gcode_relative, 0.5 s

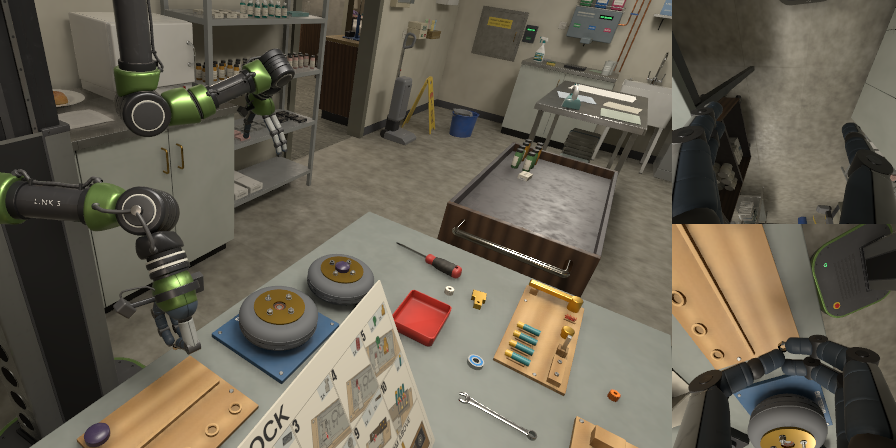R 460 -84 76, 0 1 -100, -94 35 0, 0, tips 0 -8 129, 12 10 131, -12 4 129. L 166 550 193, 4 13 -99, -98 17 -1, 126, tips 0 75 145, 12 -74 147, -12 -74 147. Base. Camera 879 -457 648, -35 79 -50, 88 46 12

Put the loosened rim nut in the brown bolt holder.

T1 G91 G1 X0.4 Y-0.9 Z-46.9 A-0.3 B-0.2 C-10.7 S0.0
T2 G91 G1 X0.5 Y0.2 Z-0.2
